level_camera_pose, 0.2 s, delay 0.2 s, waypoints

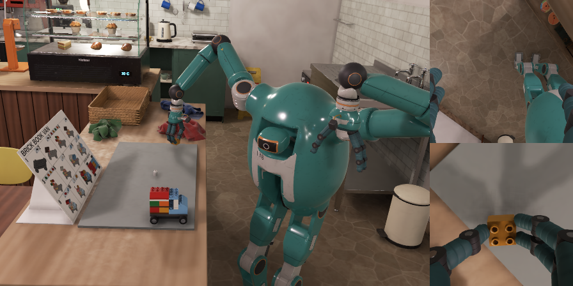R -152 753 1799, 0 100 -1, -53 -1 -85, 25, tips 0 -21 145, 12 22 146, -12 22 146. L 372 467 1037, 0 100 0, -72 0 69, 126, tips 0 75 145, 12 -74 147, -12 -74 147. Base. Camera 807, 2 39 92, 100 -5 0
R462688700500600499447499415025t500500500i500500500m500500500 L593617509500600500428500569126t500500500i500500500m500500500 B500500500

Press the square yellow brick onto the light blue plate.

R464681675501600499454499411011t500525489i500480492m500480492
